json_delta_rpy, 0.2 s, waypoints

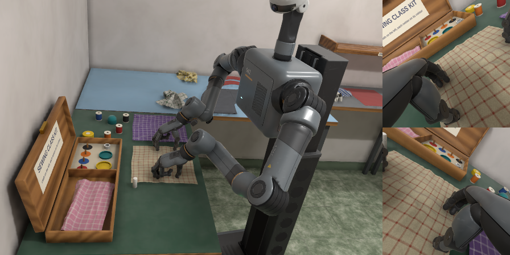R 369 -220 818, 3 13 -99, 98 -21 0, 60, tips 16 9 123, 27 85 125, 6 85 125, -13 40 67. L 408 -30 818, -2 -13 -99, -98 22 -1, 60, tips 17 -9 124, 27 -85 125, 6 -85 124, -13 -41 66. Camera 715 984 1625, -31 -82 -48, -95 29 12

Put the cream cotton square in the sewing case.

{"right": {"position": {"x": 0.0, "y": 0.0, "z": -2.1}, "rotation": {"roll": 0.0, "pitch": 0.1, "yaw": 0.0}, "grip": 0.61, "thumb": {"thumb_x": 1.0, "thumb_y": 1.0, "thumb_z": 0.0}, "index": {"index_x": 0.0, "index_y": -1.0, "index_z": 0.0}, "middle": {"middle_x": 0.0, "middle_y": 0.1, "middle_z": 0.2}, "ring": {"ring_x": -0.2, "ring_y": 0.0, "ring_z": 0.1}}, "left": {"position": {"x": -0.4, "y": 0.1, "z": -2.5}, "rotation": {"roll": 0.1, "pitch": 0.4, "yaw": 0.0}, "thumb": {"thumb_x": 0.1, "thumb_y": 0.1, "thumb_z": 0.0}, "index": {"index_x": -0.3, "index_y": 0.6, "index_z": 0.0}, "middle": {"middle_x": 0.0, "middle_y": -0.4, "middle_z": 0.5}, "ring": {"ring_x": -0.4, "ring_y": 0.0, "ring_z": 0.1}}}
